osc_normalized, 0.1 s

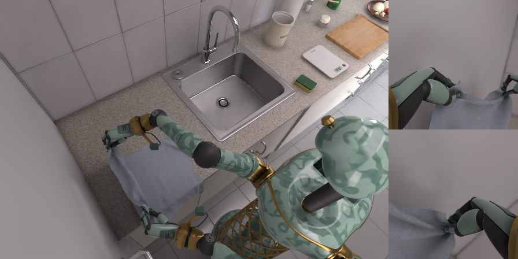R 429 -532 1128, 51 -21 -83, 77 -32 55, 0, tips 12 31 105, 17 41 105, 4 39 106. L 436 -276 1135, 0 -93 -37, -93 13 -34, 0, tips 15 -40 102, 19 -46 107, 4 -31 101. Camera 453 -81 1867, -35 -39 -85, -80 60 5

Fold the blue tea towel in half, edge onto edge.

[-0.071, 0.004, -0.045, 0.008, 0.024, 0.065, 1.00, 0.000, 0.000, 0.000, 0.000, 0.000, 0.000, 0.000, 0.000, 0.000, -0.052, 0.003, -0.043, -0.002, -0.088, -0.040, 1.00, 0.000, 0.000, 0.000, 0.000, 0.000, 0.000, 0.000, 0.000, 0.000]
